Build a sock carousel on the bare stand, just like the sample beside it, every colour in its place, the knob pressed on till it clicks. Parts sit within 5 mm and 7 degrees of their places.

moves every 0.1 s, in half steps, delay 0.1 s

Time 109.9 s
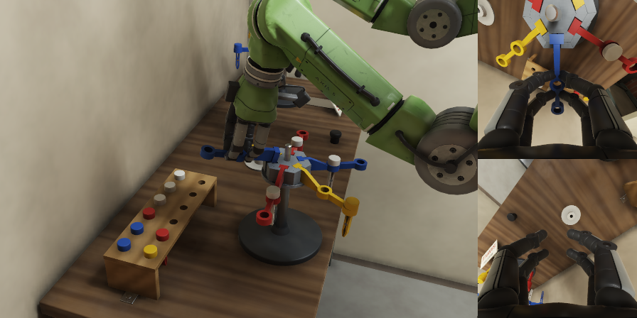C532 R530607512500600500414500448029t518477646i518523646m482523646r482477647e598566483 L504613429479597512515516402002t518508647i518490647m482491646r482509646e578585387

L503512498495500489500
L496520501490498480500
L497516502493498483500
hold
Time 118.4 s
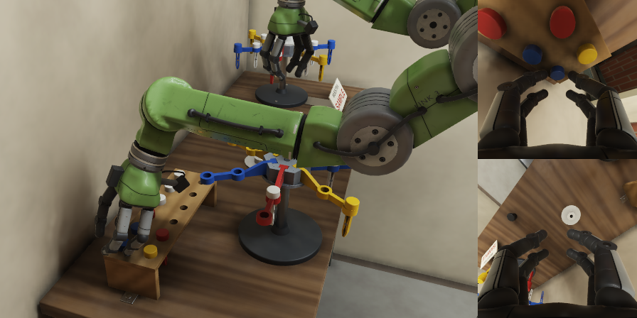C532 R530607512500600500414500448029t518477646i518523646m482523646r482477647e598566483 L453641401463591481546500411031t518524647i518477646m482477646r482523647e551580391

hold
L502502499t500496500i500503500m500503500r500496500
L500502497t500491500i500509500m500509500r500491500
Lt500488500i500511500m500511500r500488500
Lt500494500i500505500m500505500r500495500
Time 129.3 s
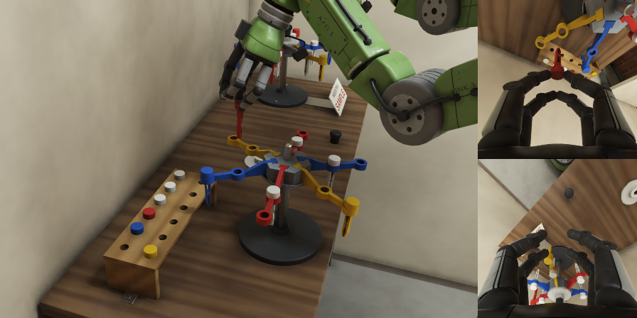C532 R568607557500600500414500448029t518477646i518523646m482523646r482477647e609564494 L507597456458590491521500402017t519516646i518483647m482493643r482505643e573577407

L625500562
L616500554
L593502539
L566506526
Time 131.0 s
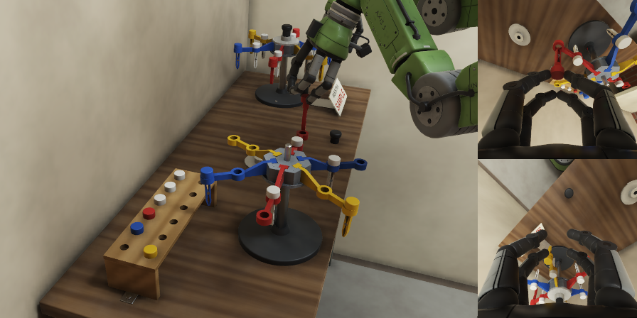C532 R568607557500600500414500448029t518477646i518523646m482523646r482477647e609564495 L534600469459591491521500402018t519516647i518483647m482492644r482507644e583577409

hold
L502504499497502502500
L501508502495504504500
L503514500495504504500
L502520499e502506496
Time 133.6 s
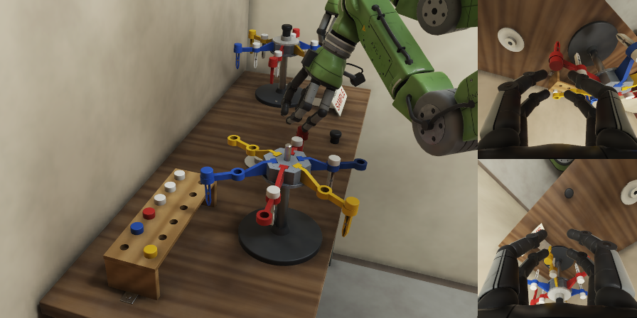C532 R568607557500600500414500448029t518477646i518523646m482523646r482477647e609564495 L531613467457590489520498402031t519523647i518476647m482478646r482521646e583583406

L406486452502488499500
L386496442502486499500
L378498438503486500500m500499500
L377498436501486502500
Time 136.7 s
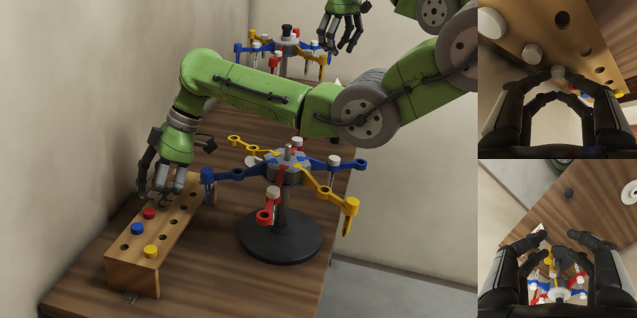C532 R568607557500600500414500448029t518477646i518523646m482523646r482477647e609564494 L463641434462591481546500411017t518516646i518484646m482494642r482505642e552578405

L502492499t500490497i500513496m500503500r500497500
L502484499t500494498i500508498m500498501r500502501
L502460499
L500434497i500509497
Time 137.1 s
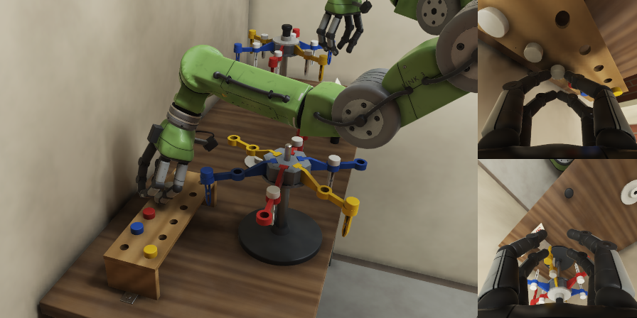C532 R568607557500600500414500448029t518477646i518523646m482523646r482477647e609564494 L463638434462591481546500411018t518517647i518483647m482492643r482507643e553578405

L503410498t500493498i500511497m500501500r500499500
L506396495500504500500t500491497i500513495m500503499r500497499
L521390495500516500500t500490496i500515494m500505498r500495498
L540388493499530498500t500488495i500516493m500506497r500494497
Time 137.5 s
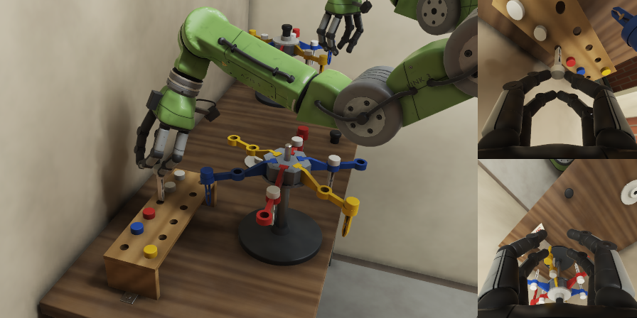C532 R568607557500600500414500448029t518477646i518523646m482523646r482477647e609564494 L465618434461590483541501409017t518517647i518483646m482493643r482506643e554577404

L566392492497550500500t500487495i500518493m500508497r500492497
L585396487497566500500t500486494i500520492m500509496r500491496
L598416485499576498500
L601436486499580498500
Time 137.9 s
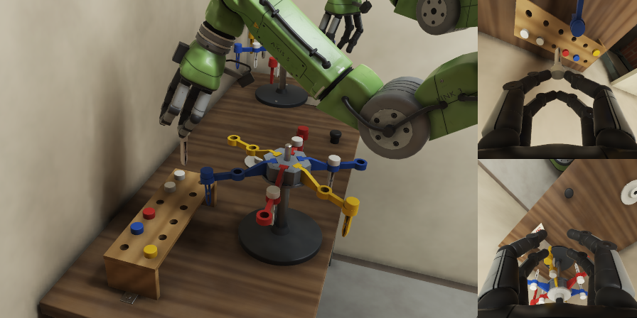C532 R568607557500600500414500448029t518477646i518523646m482523646r482477647e609564495 L481597433457590501500501400017t518516646i518484646m482493643r482505643e564580397

L595464488499576498500
L582490490499568498500
L561514492499554498500
L542530494499536498500
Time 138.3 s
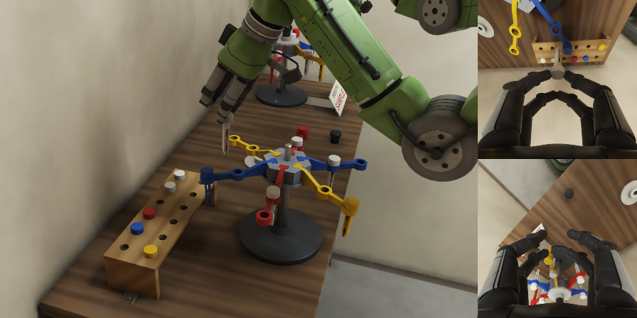C532 R568607557500600500414500448029t518477646i518523646m482523646r482477647e609564495 L498594432462590520454500411017t518516646i518484646m482493643r482505643e576582389

L525536497499520498500
L512532496t500488495i499517493m500506497r500494497
L505520496t500493497i499511496m500500499r500501500
Lt500494498i499509497m500498501r500502501
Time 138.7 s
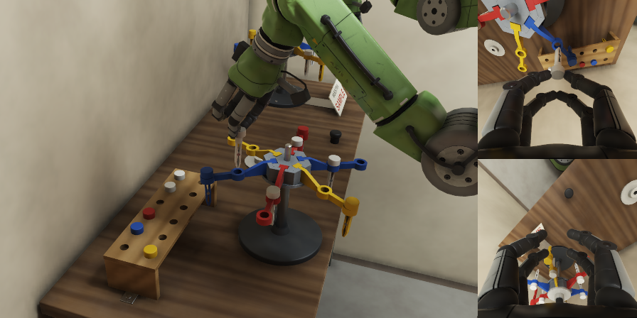C532 R568607557500600500414500448029t518477646i518523646m482523646r482477647e609564495 L501600431464591523446500416017t518516646i518483646m482493643r482506643e580585386

L502500499i499509497
Li499509497
Li499509497
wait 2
L498504497502500496500
L493508498503500490500
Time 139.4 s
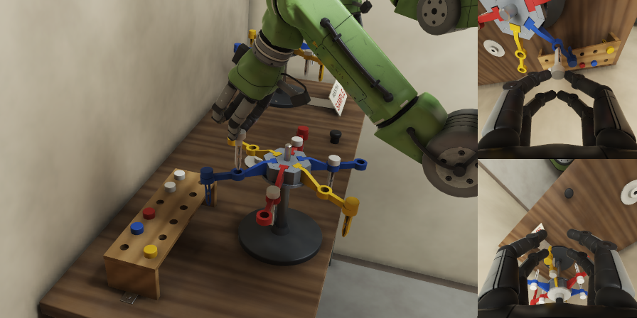C532 R568607557500600500414500448029t518477646i518523646m482523646r482477647e609564495 L501600431464591523446500416018t518517647i518483646m482491644r482507644e580585386

L494516499
L499522498
L503534498
L503544498
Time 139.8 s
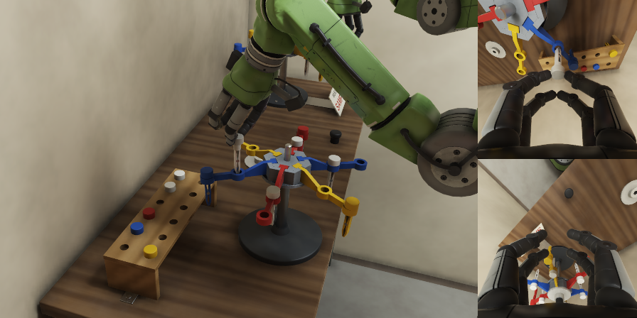C532 R568607557500600500414500448029t518477646i518523646m482523646r482477647e609564495 L500604432468592524446503416018t518517647i518483646m482491644r482507644e579586386

L504548499
L504544499
L503534498i499509497
L503522498i499509497
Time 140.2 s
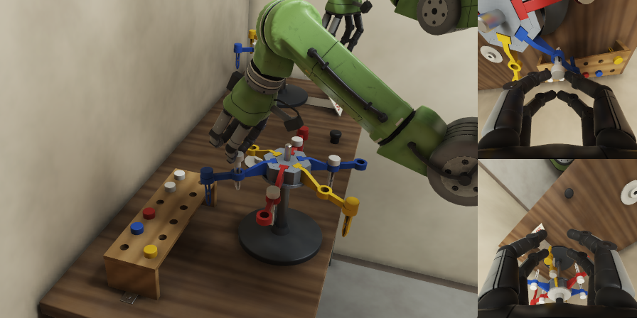C532 R568607557500600500414500448029t518477646i518523646m482523646r482477647e609564495 L500614432468592524446503416018t518517647i518483646m482491644r482507644e583588384

Li499509497
L503502498i499509497
Li499509497
Li498509497
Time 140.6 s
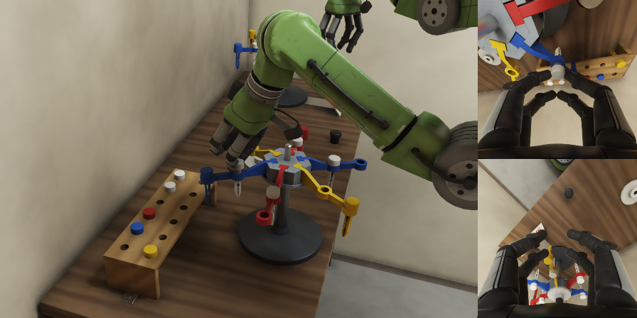C532 R568607557500600500414500448029t518477646i518523646m482523646r482477647e609564495 L500616432468592524446503416018t518517647i518483646m482491644r482507644e583588384

Lt500495498i499507498
L500504497t500498499i500502499
L500510497t500501500i500499500m500499500
L502510499t500501500i500499500m500498500r500502500
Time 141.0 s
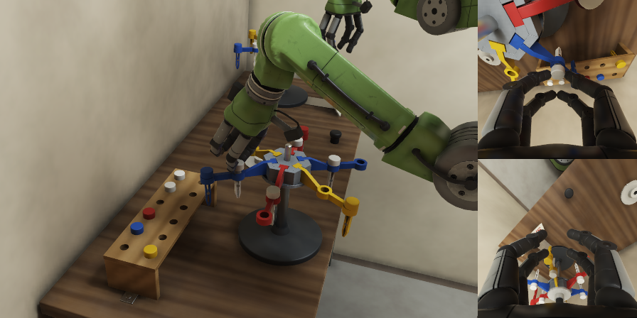C532 R568607557500600500414500448029t518477646i518523646m482523646r482477647e609564495 L500617431468592524446503416020t518518647i518482647m482491644r482507644e584589384

L502506499t500502500i500498500m500497500r500503500
L502504499t500503500i500498500m500497500r500504500
Lt500506500i500495500m500492501r500509501
L502492499t500504500i500496500m500490502r500511502
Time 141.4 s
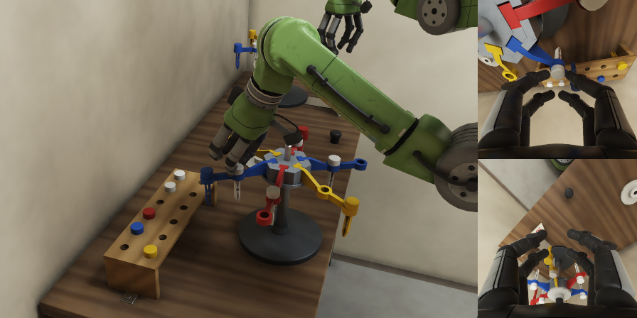C532 R568607557500600500414500448029t518477646i518523646m482523646r482477647e609564495 L500618432468592524447503416026t518522647i518480647m482487644r482511644e584589384

L500480497m500491502r500511502
L493464490500494500500m500494502
L483454480500488500500m500496501r500504501
L459462461500474503500r500502501
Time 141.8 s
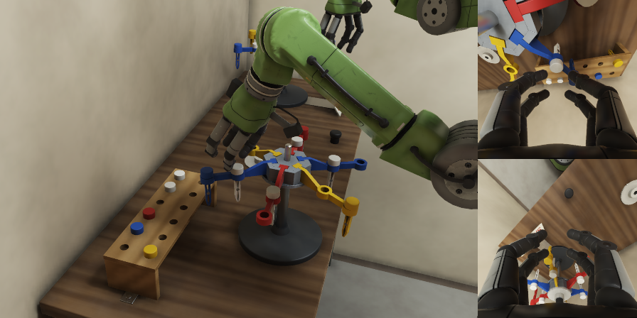C532 R568607557500600500414500448029t518477646i518523646m482523646r482477647e609564495 L499612430467592522450503414031t518524647i518477647m482478646r482522646e582588385

L435482438500458503500r500502501
L417506420498446501500
L405524411498440501500
L402550410497440502500
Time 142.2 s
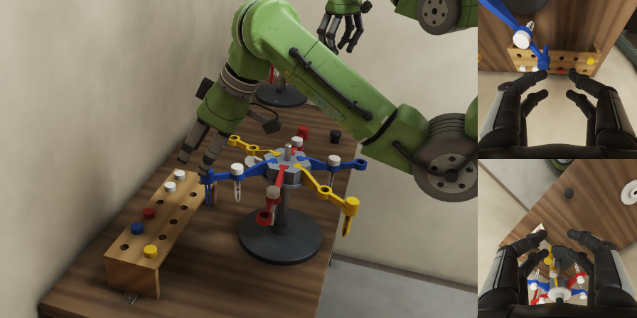C532 R568607557500600500414500448029t518477646i518523646m482523646r482477647e609564495 L482612415461591509482502402031t518524647i518477647m482477647r482523647e573586386

L407574414496442505500
L425592428496452505500
L445598446498462504500
L469590468500478503500
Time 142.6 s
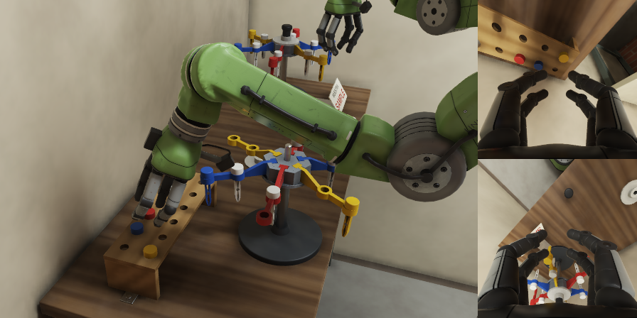C532 R568607557500600500414500448029t518477646i518523646m482523646r482477647e609564494 L466629400459591493517500401031t518524647i518477647m482477647r482523647e565587386

L488576484500490503500
L499552496
L504532499
L503514500
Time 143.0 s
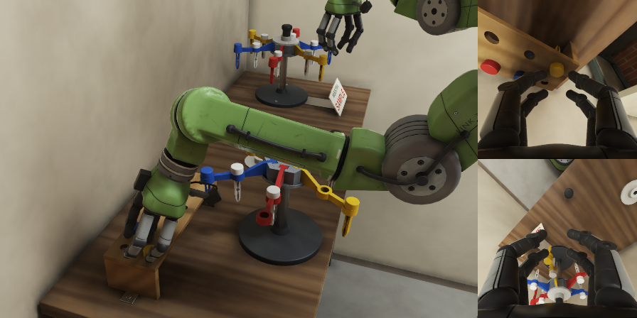C532 R568607557500600500414500448029t518477646i518523646m482523646r482477647e609564494 L464641398459591491521500402031t518524647i518477647m482477647r482523647e565588385

L503506500500500500500
hold
Li500499500
hold
Lt501499500
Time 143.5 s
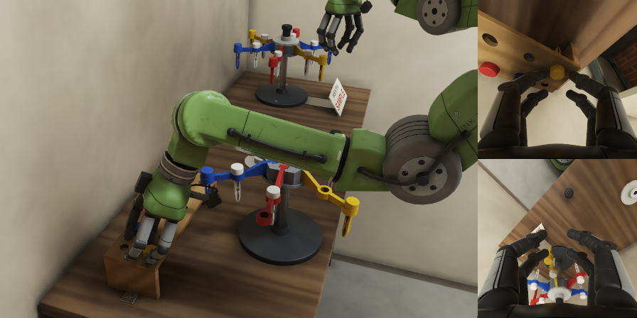C532 R568607557500600500414500448029t518477646i518523646m482523646r482477647e609564495 L464641398459591491521500402031t518524647i518477646m482477647r482523647e565588385

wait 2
Lt500494500i500504501m500505500r500494500
L506502501t500489500i500510500m500511500r500488500
Lt500487500i500512500m500512500r500488500
Lt500497499i500505499m500504499r500495499
Lt500493496i500511495m500508496r500491495
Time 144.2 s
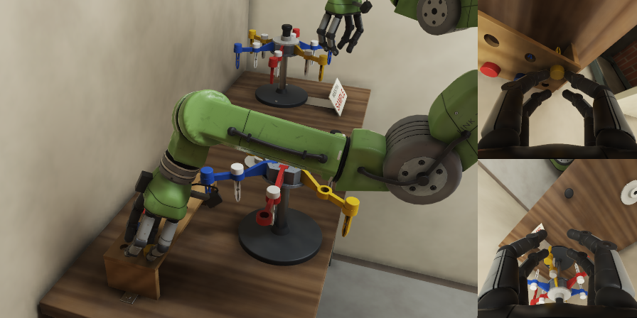C532 R568607557500600500414500448029t518477646i518523646m482523646r482477647e609564495 L464641398459591491521500402019t518516648i518482648m482486647r482513647e565588385

Lt500488494i500519492m500513493r500486493
Lt500486494i500520492m500515493r500485493
Lt500485494i500520492m500511495r500489495
hold
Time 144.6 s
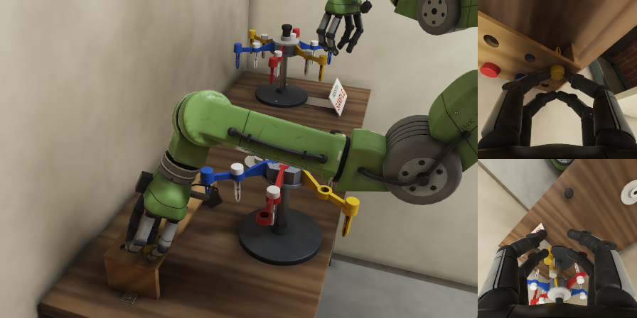C532 R568607557500600500414500448029t518477646i518523646m482523646r482477647e609564495 L464641398459591491521500402017t518516646i518483646m482494643r482505642e565588385

L502498499
L502494499
L502486499t500488496i500517494m500507498r500494498
L502460499t500492497i500511496m500501500r500499500
L502432499t500494498i500509497m500499501r500501501
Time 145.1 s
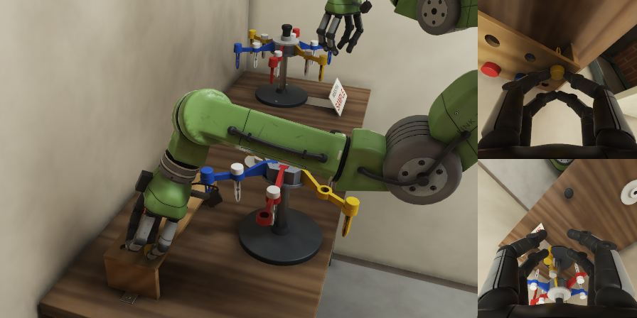C532 R568607557500600500414500448029t518477646i518523646m482523646r482477647e609564495 L465640398459591491521500402017t518516646i518483646m482493643r482505643e565587385

L504408502500498500500t500493498i500511497m500501500
L507396510500494500500t500491497i500513496m500503499r500497499
L518390531500484500500t500489496i500515495m500505498r500495498
L535390558500472500500t500488495i500517493m500507496r500493496
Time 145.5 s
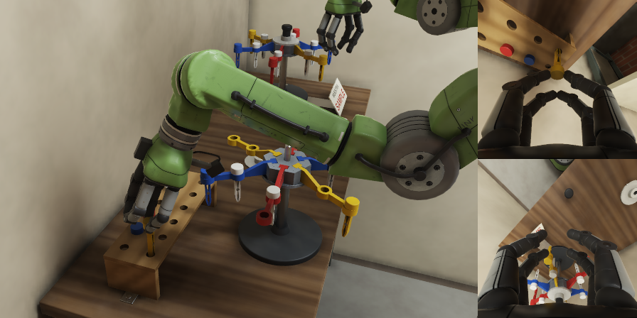C532 R568607557500600500414500448029t518477646i518523646m482523646r482477647e609564495 L466621399459590490524500403017t518516647i518482647m482493644r482506644e563585387

L553392590499456498500t500487495i500519493m500508496r500492496
L566398610499446498500t500486494i500521491m500510495r500490495
L571416624502440499500
L573442627502438499500
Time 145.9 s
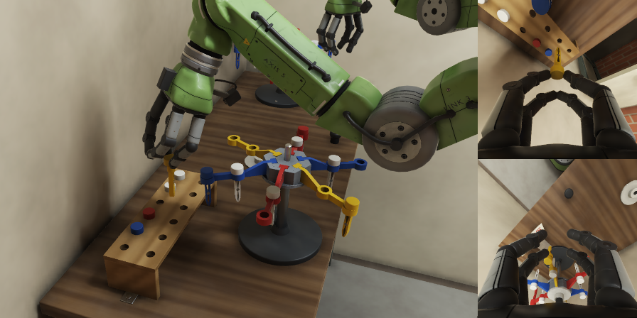C532 R568607557500600500414500448029t518477646i518523646m482523646r482477647e609564494 L477600418463590478552500415017t518515647i518483647m482494643r482505643e559577400

L573468627500436497500
L572486623500438497500
L568494614500442500500
L562500598500448500500
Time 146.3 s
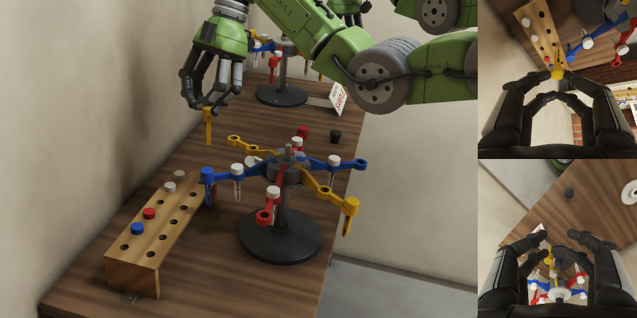C532 R568607557500600500414500448029t518477646i518523646m482523646r482477647e609564494 L491594443477591464584500445017t518515647i518483646m482494643r482505643e558560416

L549510573502460499500
L534522550502474499500
L519530526503486500500e497500520
L509528509e498506507
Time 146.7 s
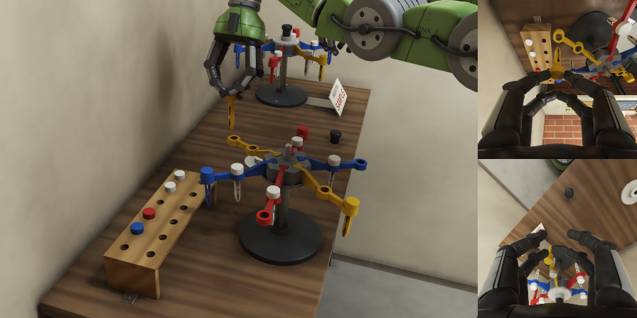C532 R568607557500600500414500448029t518477646i518523646m482523646r482477647e609564494 L500597458487590459595499468017t518515647i518483646m482494643r482505643e557553424

L504518499e498506501
Lt500490496i500514495m500504499r500496499
Lt500494498i500509497m500499501r500501501
hold
